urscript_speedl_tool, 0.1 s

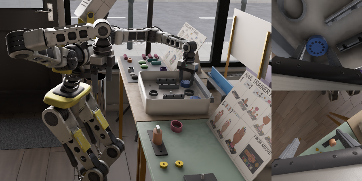R -109 475 1093, 0 100 0, 34 0 94, 110. L 311 692 1650, 0 100 0, -77 0 64, 58. Base. Camera 740, 2 42 91, 100 -4 0

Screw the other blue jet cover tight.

speedl(in_tool([0.000, 0.000, 0.000, 0.00, 0.00, 0.00]), a=5) # right
rq_move(0) # right
speedl(in_tool([-0.005, 0.001, 0.000, 0.00, 0.00, 1.26]), a=5) # left
rq_move(133) # left
set_base([0.000, 0.000, 0.00])
